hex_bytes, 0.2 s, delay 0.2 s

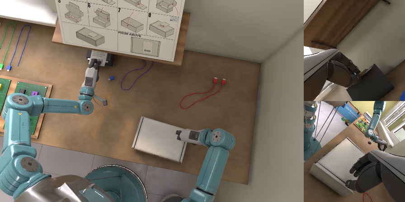R 149 1159 95, 0 100 0, -95 0 32, 20, tips 15 29 124, 21 64 125, 4 65 125. L -253 1203 452, 13 57 81, -9 82 -56, 0, tips 15 -40 124, 22 -53 126, 4 -54 125. Base. Camera 1286, 0 98 22, 100 0 0

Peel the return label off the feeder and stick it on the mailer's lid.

800800800800800800C9B8008008008008008008008008008066F37C7800800800FFF800800800800800800800800800800800800
